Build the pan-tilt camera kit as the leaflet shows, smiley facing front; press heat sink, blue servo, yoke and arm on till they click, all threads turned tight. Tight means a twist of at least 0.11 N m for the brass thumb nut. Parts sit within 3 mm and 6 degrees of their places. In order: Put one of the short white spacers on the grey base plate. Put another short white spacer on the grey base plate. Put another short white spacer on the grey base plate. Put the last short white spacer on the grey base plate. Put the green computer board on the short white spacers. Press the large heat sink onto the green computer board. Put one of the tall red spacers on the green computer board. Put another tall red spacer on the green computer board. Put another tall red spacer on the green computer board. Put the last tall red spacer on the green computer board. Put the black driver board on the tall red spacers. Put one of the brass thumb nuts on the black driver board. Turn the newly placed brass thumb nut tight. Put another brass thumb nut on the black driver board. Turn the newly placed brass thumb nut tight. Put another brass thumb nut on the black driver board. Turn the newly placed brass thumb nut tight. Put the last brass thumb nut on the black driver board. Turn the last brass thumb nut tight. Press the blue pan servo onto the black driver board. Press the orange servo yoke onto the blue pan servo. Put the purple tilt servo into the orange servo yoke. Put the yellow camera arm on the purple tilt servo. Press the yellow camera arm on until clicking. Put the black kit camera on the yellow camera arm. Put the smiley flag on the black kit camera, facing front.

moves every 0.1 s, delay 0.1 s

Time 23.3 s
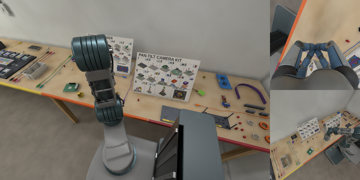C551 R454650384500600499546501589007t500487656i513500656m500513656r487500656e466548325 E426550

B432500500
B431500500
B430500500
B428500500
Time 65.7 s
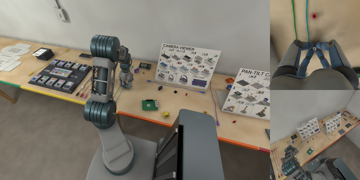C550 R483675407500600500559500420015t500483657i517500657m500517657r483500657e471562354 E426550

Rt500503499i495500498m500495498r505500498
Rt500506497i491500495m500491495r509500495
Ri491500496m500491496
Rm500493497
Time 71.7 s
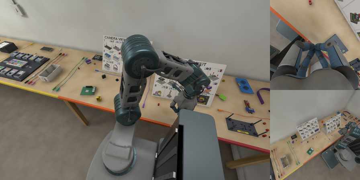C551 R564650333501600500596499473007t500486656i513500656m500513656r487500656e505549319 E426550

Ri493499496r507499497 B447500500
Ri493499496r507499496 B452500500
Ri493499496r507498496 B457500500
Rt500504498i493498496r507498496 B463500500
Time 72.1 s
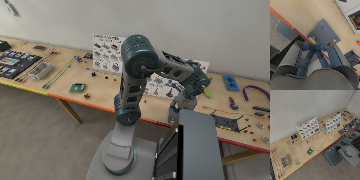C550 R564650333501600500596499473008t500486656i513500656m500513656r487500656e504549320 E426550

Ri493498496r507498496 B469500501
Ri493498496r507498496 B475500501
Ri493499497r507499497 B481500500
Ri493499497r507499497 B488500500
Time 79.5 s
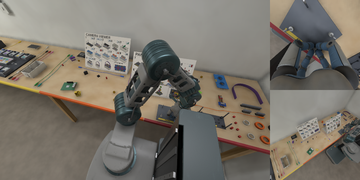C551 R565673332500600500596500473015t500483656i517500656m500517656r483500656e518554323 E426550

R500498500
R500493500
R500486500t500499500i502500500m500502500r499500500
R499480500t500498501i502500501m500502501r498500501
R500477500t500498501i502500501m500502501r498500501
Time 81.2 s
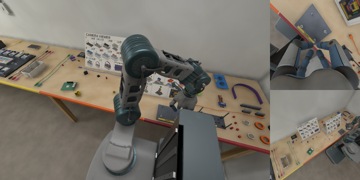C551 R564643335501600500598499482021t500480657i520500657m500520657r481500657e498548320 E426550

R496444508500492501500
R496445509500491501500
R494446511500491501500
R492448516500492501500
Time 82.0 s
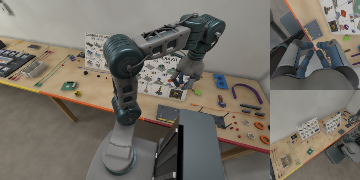C551 R556602350501600500600499506021t500480657i520500657m500520657r481500657e491548320 E426550

R474497550500492500500
R473499551500491500500
R473499550500491500500
R474500550500492500500
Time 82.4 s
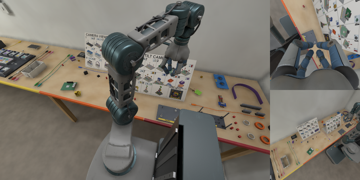C550 R545601371500600500598500518021t500480657i520500657m500520657r481500657e491549326 E426550

R473500551501492500500
R473500551501491500500
R473500551501491500500
R474500550501492500500
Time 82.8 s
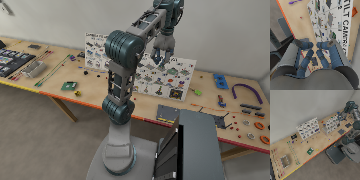C551 R534601392500600500595500530021t500480657i520500657m500520657r481500657e492551336 E426550

R474500550501492500500
R474500550501492500500
R475500547501492500500
R478500542501493500500
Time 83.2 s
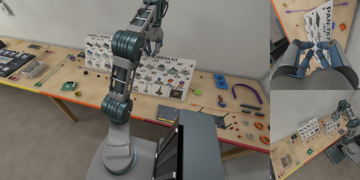C551 R523601412500600500591500541021t500480657i520500657m500520657r481500657e494558352 E426550

R482500535500494500500
R487500528500495500500
R493501516
hold
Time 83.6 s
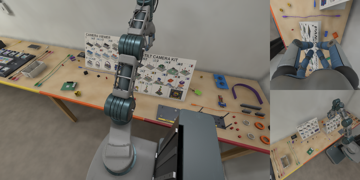C551 R516601426501600500587500549021t500480657i520500657m500520657r481500657e497568364 E426550

R500499500
hold
hold
hold
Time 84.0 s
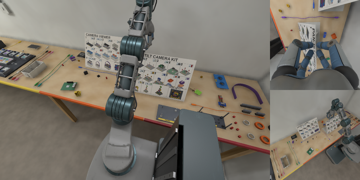C551 R515601427500600500587500548021t500480657i520500657m500520657r481500657e497569365 E426550

B501500500
B503500500
B507500500
B511500500
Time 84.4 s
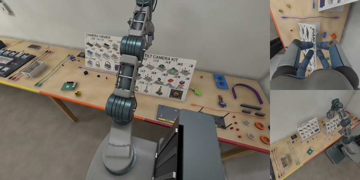C551 R515601427500600500587500548021t500480657i520500657m500520657r481500657e497569365 E426550

B515500500
B518500500
B521500500
B525500500
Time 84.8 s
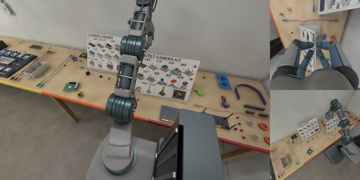C551 R515601427500600500587500548021t500480657i520500657m500520657r481500657e496569365 E426550

B529500500
B532500500
B535500500
B538500500
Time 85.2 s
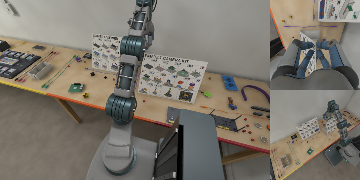C551 R515601427500600500587500549021t500480657i520500657m500520657r481500657e495569365 E426550

B542500500
B545500500
B548500500
B550500500
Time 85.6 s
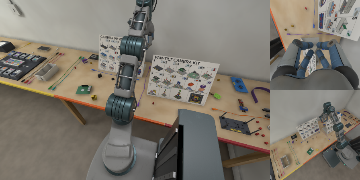C551 R515601427500600500587500549021t500480657i520500657m500520657r481500657e497569365 E426550

B553500500
B556500500
B558500500
B560500500
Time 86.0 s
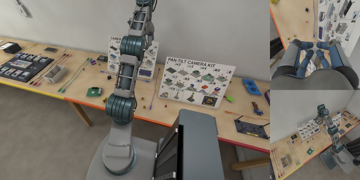C551 R515601427500600500587500548021t500480657i520500657m500520657r481500657e494569366 E426550

B562500500
B564500500
B566500500
B568500500
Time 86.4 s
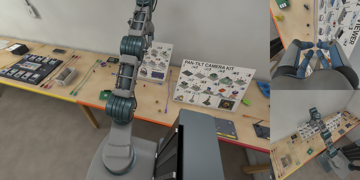C551 R515601427500600500587500548021t500480657i520500657m500520657r481500657e494569366 E426550

B570500500
B571500500
B572500500
B573500500
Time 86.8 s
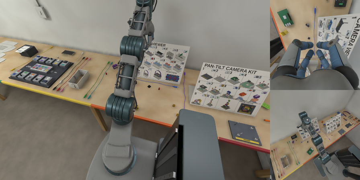C551 R515601427500600500587500548021t500480657i520500657m500520657r481500657e494569366 E426550

B574500500
B574500500
B575500500
B575500500
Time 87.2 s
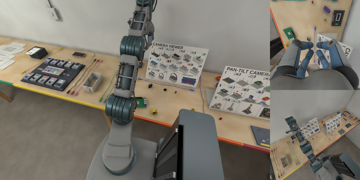C551 R515601427500600500587500548021t500480657i520500657m500520657r481500657e493569366 E426550

B575500500
B575500500
B575500500
B574500500
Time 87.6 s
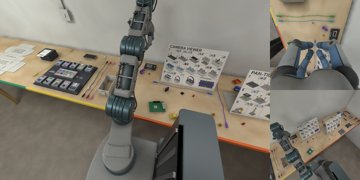C551 R515601427500600500587500548021t500480657i520500657m500520657r481500657e497569365 E426550

B573500500
B573500500
B572500500
B571500500
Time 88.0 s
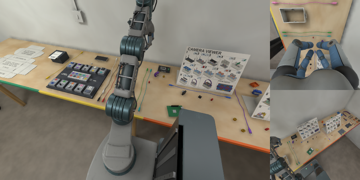C551 R515601427500600500587500548021t500480657i520500657m500520657r481500657e494569366 E426550

B569500500
B568500500
B566500500
B564500500
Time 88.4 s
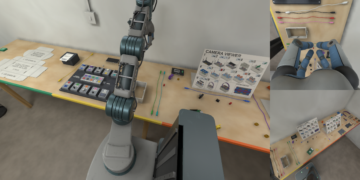C551 R515601427500600500587500548021t500480657i520500657m500520657r481500657e497569365 E426550

B562500500
B560500500
B558500500
B556500500
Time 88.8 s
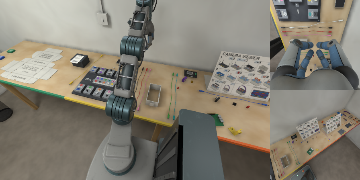C551 R516601427500600500587500548021t500480657i520500657m500520657r481500657e498569365 E426550

B553500500
B550500500
B547500500
B545500500
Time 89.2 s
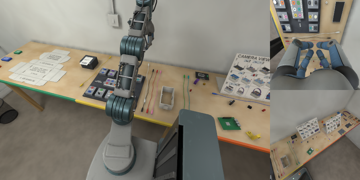C551 R515601427500600500587500548021t500480657i520500657m500520657r481500657e495569366 E426550

B542500500
B538500500
B535500500
B532500500
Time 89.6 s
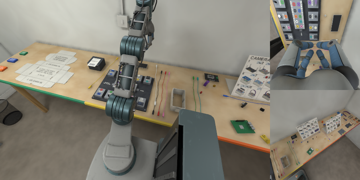C551 R516601427500600500587500548021t500480657i520500657m500520657r481500657e498569365 E426550

B529500500
B525500500
B521500500
B517500500
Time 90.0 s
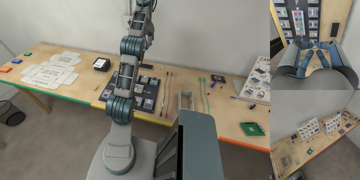C551 R516601427500600500587500548021t500480657i520500657m500520657r481500657e497569365 E426550

B514500500
B511500499
B507500499
B503500500
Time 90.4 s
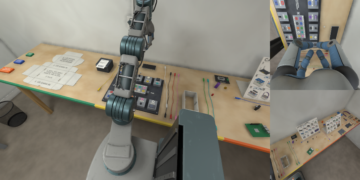C551 R516601427500600500587500548021t500480657i520500657m500520657r481500657e497569365 E426550

hold
hold
hold
R501512504
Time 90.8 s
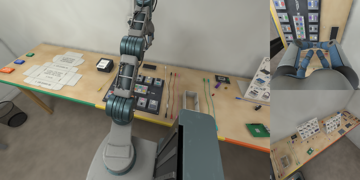C551 R515601427500600500587500548021t500480657i520500657m500520657r481500657e497569365 E426550

R501525508
R502538512
R502546514
R503552516
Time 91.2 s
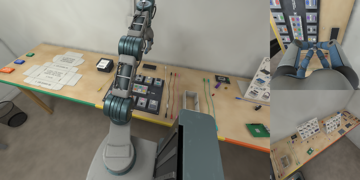C551 R516615431500600500587500548021t500480657i520500657m500520657r481500657e495569365 E426550

R503554518
R503554518e503512511
R504554517
R504553516
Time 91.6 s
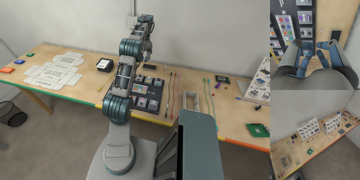C551 R517635437500600499587500549021t500480657i520500657m500520657r481500657e496573368 E426550

R503552517
R502548516
R503542514
R502533511
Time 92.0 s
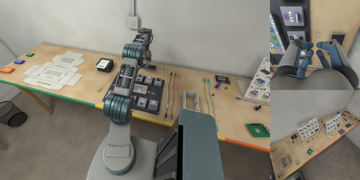C551 R519658445500600499587500548021t500480657i520500657m500520657r481500657e498586376 E426550

R502524508
R501513505
hold
hold
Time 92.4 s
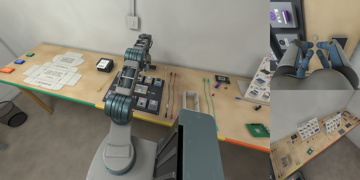C551 R519665447500600500587500548021t500480657i520500657m500520657r481500657e499591378 E426550

hold
hold
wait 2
R492506502
R485512504500500501500
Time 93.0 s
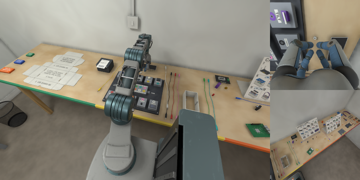C550 R518666447500600500588500548021t500480657i520500657m500520657r481500657e499591378 E426550

R484515504
R491512502
R496507501
hold
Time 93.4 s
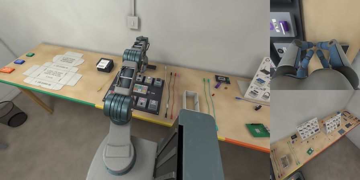C551 R514671448500600500587500548021t500480657i520500657m500520657r481500657e497593380 E426550

hold
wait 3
R500501500
R500503500
R500505500
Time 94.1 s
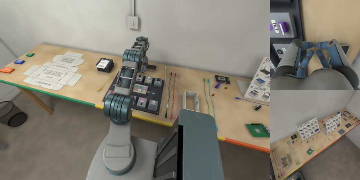C551 R514671449499600500587500548021t500480657i520500657m500520657r481500657e497593380 E426550

R500505500
R500505499
R500505499
R500506500
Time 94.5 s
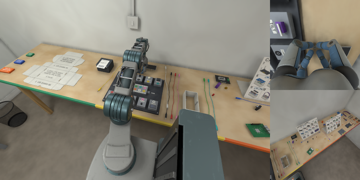C551 R514674448499600500587501548021t500480657i520500657m500520657r481500657e497594380 E426550

R500506501
R500504500
hold
hold
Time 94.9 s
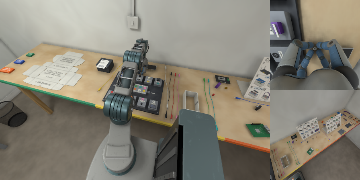C551 R514675449499600500587500548021t500480657i520500657m500520657r481500657e497595380 E426550

Rr499500500
hold
R499501500t500504500i496500500m500496500r504500500
hold
R499502501t500504500i496500500m500496500
R499502501500500499500t500501500i499500500m500499500r501500500
Rt500503499i495500498m500495498r505500498
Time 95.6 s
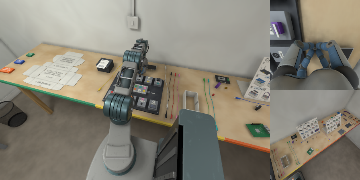C550 R514675449500600500588500548013t500484657i516500657m500516657r484500657e497595380 E426550

Rt500506498i491500496m500491496r509500496
Rt500505498
Rt500504498
R501501500
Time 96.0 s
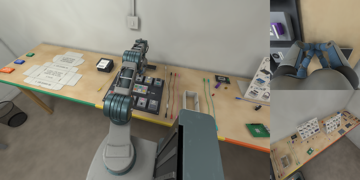C551 R513676449500600500587500548007t500486656i513500656m500513656r487500656e496595380 E426550

hold
R501494500
R501482500
R502468498500497500500
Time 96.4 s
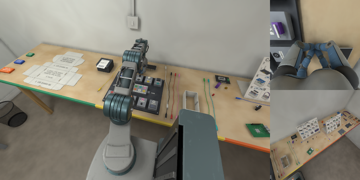C551 R514673449500600500588500548007t500487656i513500656m500513656r487500656e496594380 E426550

R505457493500492500500
R510455484499485500500
R517459474499478500500
R522469465499474501500
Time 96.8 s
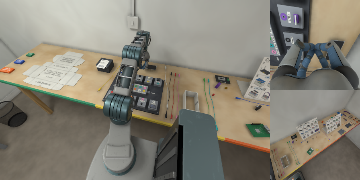C551 R517657444501600500579500561007t500487656i513500656m500513656r487500656e497585376 E426550

R527481458500473501500
R530492454500473500500
R530497452499473500500
R530499452499473500500
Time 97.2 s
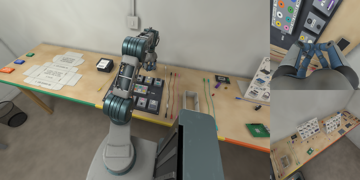C551 R528650427500600501549499587007t500487656i513500656m500513656r487500656e500569364 E426550

R531500452499473500500
R531500453499473500500
R530500453499473500500
R530500453499472500500
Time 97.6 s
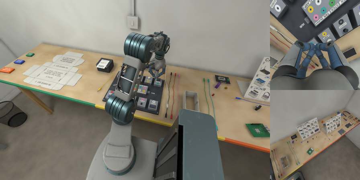C551 R542650404500600500507500600007t500487656i513500656m500513656r487500656e505558348 E426550

R531499453499472500500
R531499453500473500500
R530500453500473500500
R530500453499472500500
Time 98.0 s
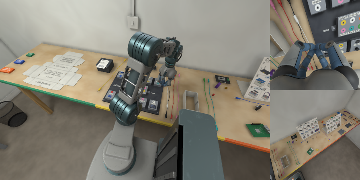C551 R554650387500600501473499596007t500487656i513500656m500513656r487500656e509555340 E426550

R530499453499472500500
R531499453499473500500e516494476
R530500453500473500500
R529500455500474500500
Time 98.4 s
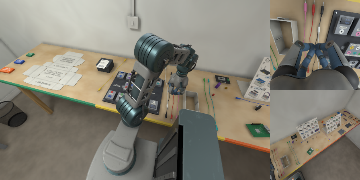C551 R568650364500600500434500575007t500487656i513500656m500513656r487500656e516551327 E426550

R527500458500475500500
R524499464499478500500
R519500470499482500500
R513500480500488500500
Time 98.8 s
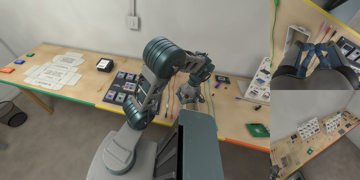C551 R578650349499600500414500550007t500487656i513500656m500513656r487500656e521550320 E426550

hold
hold
R499500501499500499500
R500500500
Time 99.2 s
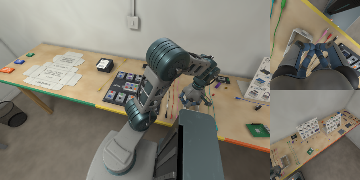C551 R579650346500600500411500546007t500487656i513500656m500513656r487500656e522550319 E426550

hold
hold
B498500500
B495500500
